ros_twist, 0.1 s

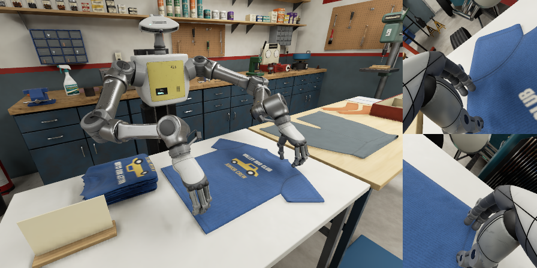R 807 -207 34, 0 0 -100, 100 0 0, 45, tips 14 20 134, 25 81 136, 6 81 135, -11 82 131. L 810 216 35, 0 0 -100, -100 0 0, 45, tips 14 -21 134, 24 -81 136, 6 -82 136, -11 -82 131. Base. Camera 1194 -411 450, -79 46 -41, 51 86 -3

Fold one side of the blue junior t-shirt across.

right_twist: {linear: {x: 0.000, y: -0.004, z: -0.032}, angular: {x: 0.00, y: 0.00, z: 0.00}}
right_gripper: {position: 0.044}
right_thumb: {thumb_x: 0.000, thumb_y: 0.000, thumb_z: 0.000}
right_index: {index_x: 0.000, index_y: 0.000, index_z: 0.000}
right_middle: {middle_x: 0.000, middle_y: 0.000, middle_z: 0.000}
right_ring: {ring_x: 0.000, ring_y: 0.000, ring_z: 0.000}
left_twist: {linear: {x: -0.003, y: 0.000, z: -0.037}, angular: {x: 0.00, y: 0.00, z: 0.00}}
left_gripper: {position: 0.044}
left_thumb: {thumb_x: 0.000, thumb_y: 0.000, thumb_z: 0.000}
left_index: {index_x: 0.000, index_y: 0.000, index_z: 0.000}
left_middle: {middle_x: 0.000, middle_y: 0.000, middle_z: 0.000}
left_ring: {ring_x: 0.000, ring_y: 0.000, ring_z: 0.000}
cmd_vel: {linear: {x: 0.000, y: 0.000}, angular: {z: 0.00}}
